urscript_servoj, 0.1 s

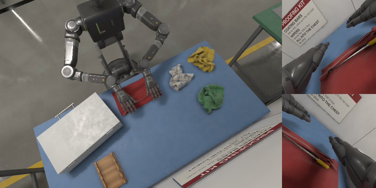R joints 72 34 -82 90 20 -55 70, 638 -117 891, 35 4 -94, 93 9 35, 29, tips 55 104 74, 27 143 97, 4 153 102, -17 141 103, -40 123 85. L joints 74 28 -87 89 18 -59 76, 633 72 890, 35 -4 -94, -93 8 -35, 30, tips 57 -103 74, 27 -143 97, 4 -154 102, -17 -145 97, -40 -123 85. Torso joints 286. Base. Camera 1054 -152 2019, -36 12 -92, 46 88 -6
servoj([1.2480, 0.5892, -1.4348, 1.5774, 0.3521, -0.9535, 1.2177]) # right
rq_move(177) # right
set_thumb([0.055, 0.104, 0.074]) # right
set_index([0.027, 0.143, 0.097]) # right
set_middle([0.004, 0.153, 0.102]) # right
set_ring([-0.017, 0.141, 0.103]) # right
set_little([-0.040, 0.123, 0.085]) # right
servoj([1.2944, 0.4871, -1.5117, 1.5597, 0.3224, -1.0291, 1.3296]) # left
rq_move(175) # left
set_thumb([0.057, -0.103, 0.074]) # left
set_index([0.027, -0.143, 0.097]) # left
set_middle([0.004, -0.154, 0.102]) # left
set_ring([-0.017, -0.145, 0.097]) # left
set_little([-0.040, -0.123, 0.085]) # left
set_torso([0.286])
set_base([0.000, 0.000, 0.0000])

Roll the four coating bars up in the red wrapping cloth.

servoj([1.1810, 0.5772, -1.4395, 1.5228, 0.2527, -0.8133, 1.2280]) # right
set_middle([0.005, 0.153, 0.102]) # right
set_ring([-0.018, 0.145, 0.097]) # right
servoj([1.2322, 0.4799, -1.5275, 1.5132, 0.2217, -0.9006, 1.3470]) # left
rq_move(177) # left
set_thumb([0.056, -0.103, 0.074]) # left
